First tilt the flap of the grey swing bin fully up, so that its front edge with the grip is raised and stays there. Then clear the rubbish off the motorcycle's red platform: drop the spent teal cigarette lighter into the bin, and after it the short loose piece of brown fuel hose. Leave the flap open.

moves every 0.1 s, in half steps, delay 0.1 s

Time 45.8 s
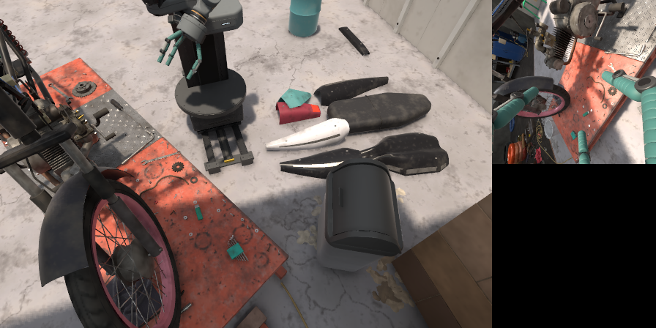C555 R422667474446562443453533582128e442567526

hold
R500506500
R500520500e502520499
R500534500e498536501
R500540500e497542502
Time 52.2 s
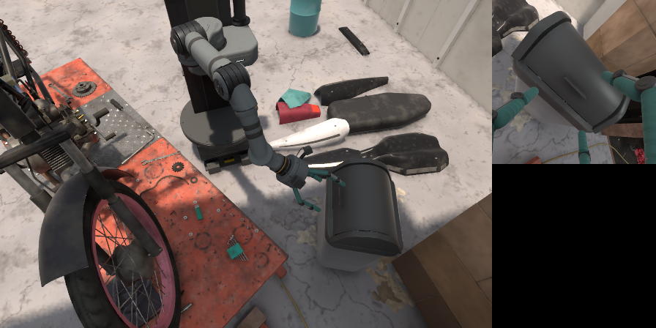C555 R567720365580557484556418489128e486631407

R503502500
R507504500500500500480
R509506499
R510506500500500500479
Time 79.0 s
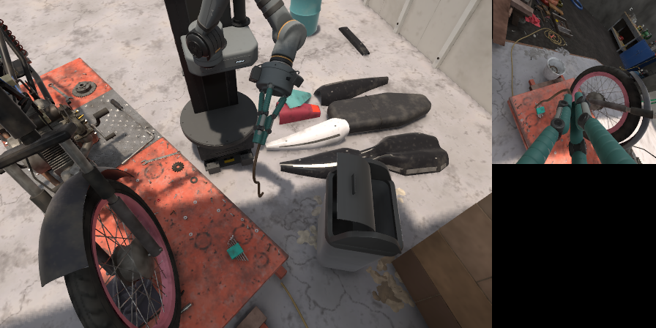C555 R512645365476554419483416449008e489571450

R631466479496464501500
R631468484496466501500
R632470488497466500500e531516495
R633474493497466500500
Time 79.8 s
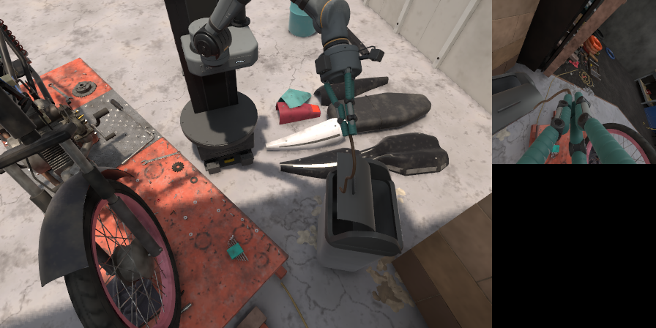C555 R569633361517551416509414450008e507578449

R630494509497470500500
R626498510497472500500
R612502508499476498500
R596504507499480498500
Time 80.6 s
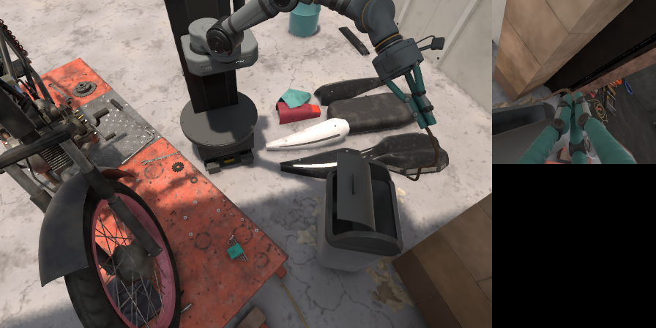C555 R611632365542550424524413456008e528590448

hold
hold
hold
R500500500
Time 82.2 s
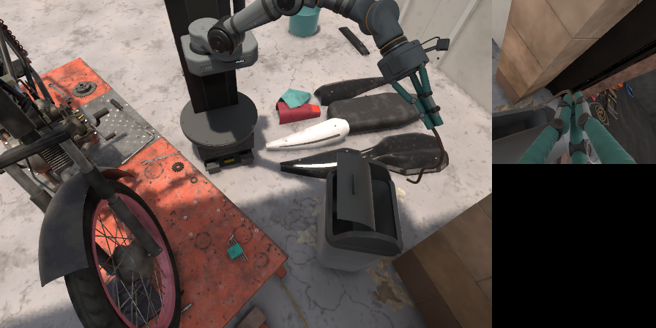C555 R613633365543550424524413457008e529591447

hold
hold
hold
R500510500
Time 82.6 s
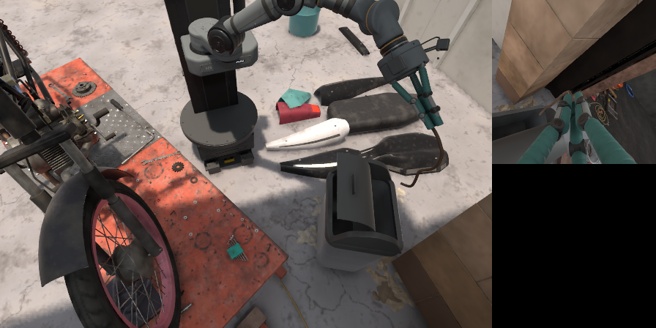C555 R613633365543550424524413457008e529591447

R500522500500498500500
R500544497e496518488
R499562496502500499500e497526485
R499580496e501534484
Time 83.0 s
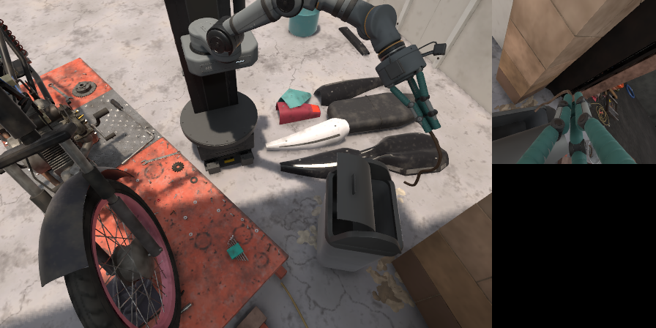C555 R613639365543550425525413457008e529595445

R499590498
R499596498
R499596498
R499594498
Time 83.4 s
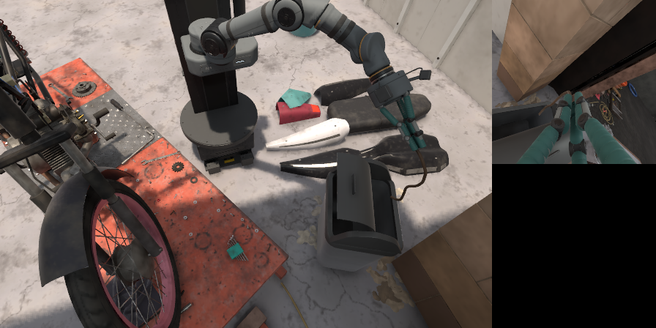C555 R613661364543550424524413457008e530604442

R499594498
R502594499
R503594500e504574492
R504592499504498502500
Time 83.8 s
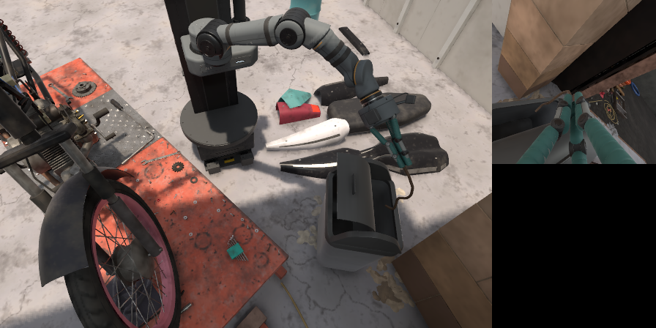C555 R613679364543550424524413457008e532619440

R504586499507498503500
R507574500508500504500
R507560500509500506500
R504540499508500504500
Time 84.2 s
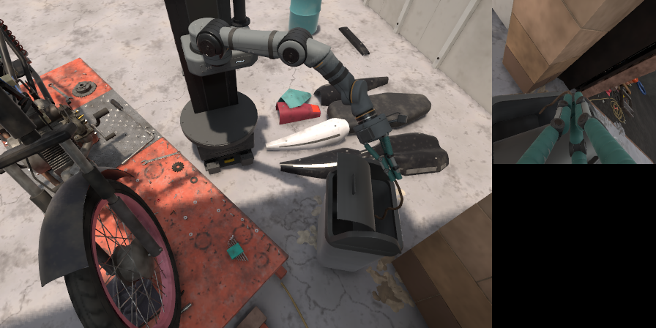C555 R614696363542554427526416453008e536628439

R503524500506500501500
R500510500
R500504500
hold
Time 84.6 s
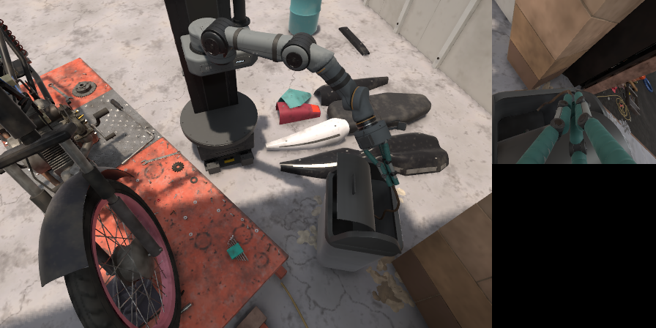C555 R615701363541557429527418450008e537630438

hold
hold
hold
R500500500500500500525
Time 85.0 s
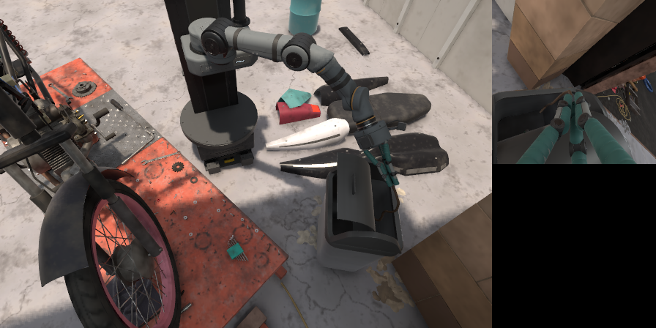C555 R615701363541557429527418450008e537630438

hold
hold
hold
hold
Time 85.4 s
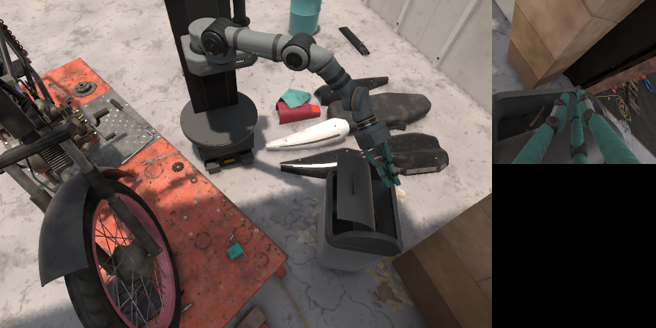C555 R615701363541557429527418450028e537630438

hold
R500498500500500500505
R498490504
R494480509500500500516
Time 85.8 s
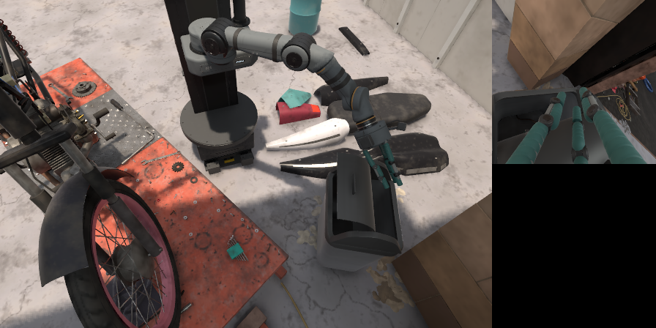C555 R615701363541557429527418450036e537629438

R488462521
R482446533500500500522
R474434549
R466430559501500502516
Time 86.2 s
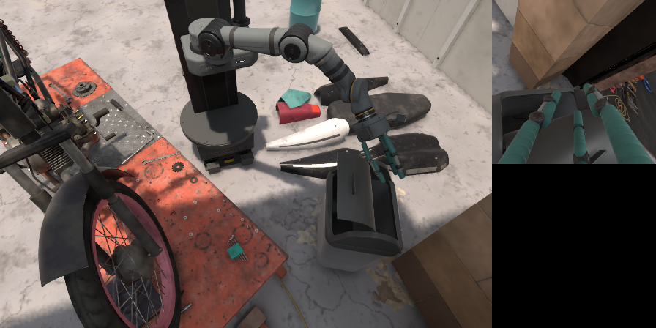C555 R611692369541557429527418450061e532618442

R464436563
R467446556501500502509e463442531
R476464542
R484478526
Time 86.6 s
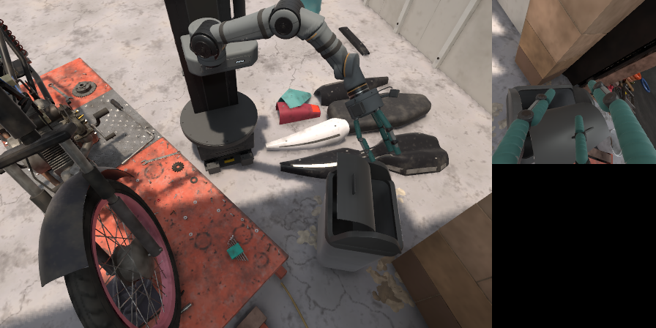C555 R604679381542557429528418450076e524605448

R492490513
hold
hold
hold
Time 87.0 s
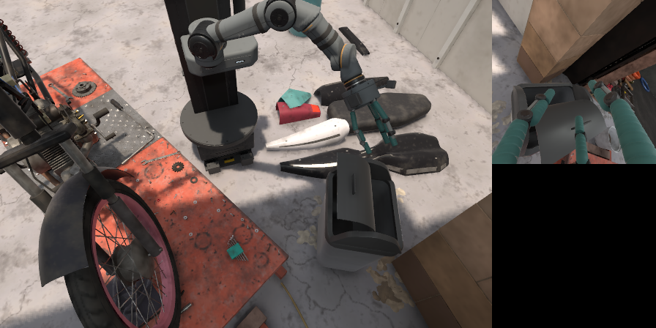C555 R603677383541557429528418450076e524603449

hold
hold
hold
hold
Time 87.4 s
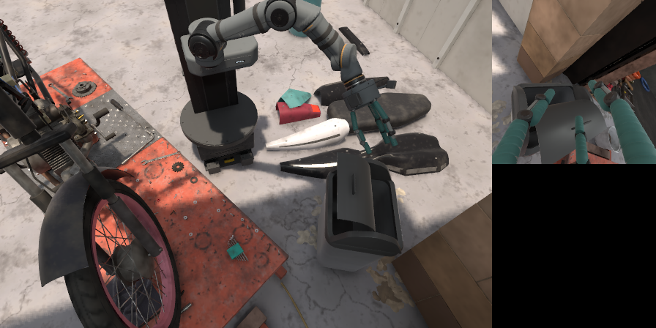C555 R603677383541558429528418450076e524603449

hold
hold
hold
hold
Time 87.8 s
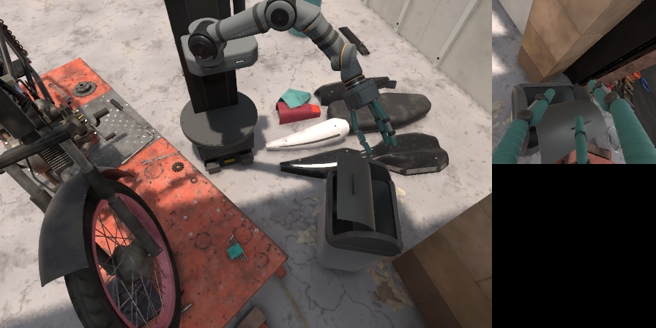C555 R603677383541558429528418450076e524603449

done
